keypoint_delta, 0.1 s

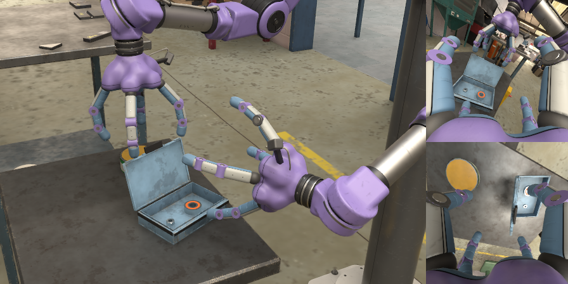R -164 516 1062, 4 100 -5, 5 -5 -100, 159, tips 0 -81 179, 95 0 179, 0 97 179, -72 0 179. L 28 505 931, -78 -2 63, 21 -95 23, 195, tips 0 110 179, 110 0 179, 0 -125 172, -110 0 179. Camera 683, 0 45 89, 100 -1 0

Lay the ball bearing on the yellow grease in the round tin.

R507487494500498497500502507t500505500i500500500m500500500r512500500 L522472481502499500500499501t500500500m500515506
